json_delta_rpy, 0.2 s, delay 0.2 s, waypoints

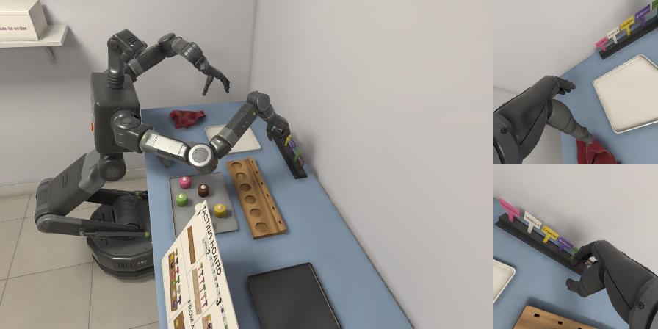R 651 -372 968, -1 0 -100, 99 -17 -1, 30, tips 15 24 124, 23 70 125, 6 69 125, -10 41 66, -22 39 59. L 504 -9 1022, 0 0 -100, -100 0 0, 96, tips 15 12 123, 21 -106 124, 4 -106 125, -13 -107 122, -28 -104 102. Base. Camera 42 -1312 1770, 34 67 -66, 91 -40 7

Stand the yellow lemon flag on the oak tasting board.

{"right": {"position": {"x": 61.5, "y": 48.6, "z": -3.5}, "rotation": {"roll": 0.6, "pitch": -0.2, "yaw": -0.6}, "thumb": {"thumb_x": 0.1, "thumb_y": -0.2, "thumb_z": 0.0}, "index": {"index_x": 0.0, "index_y": 0.2, "index_z": 0.0}, "middle": {"middle_x": 0.0, "middle_y": -0.6, "middle_z": 0.0}, "ring": {"ring_x": 0.0, "ring_y": 0.1, "ring_z": 0.0}, "little": {"little_x": 0.2, "little_y": 0.0, "little_z": -0.2}}, "left": {"position": {"x": -0.7, "y": -0.2, "z": -0.1}, "rotation": {"roll": -0.1, "pitch": 0.0, "yaw": 0.0}}, "base": {"forward": -0.7, "left": -0.1, "turn_left": 0.0}}
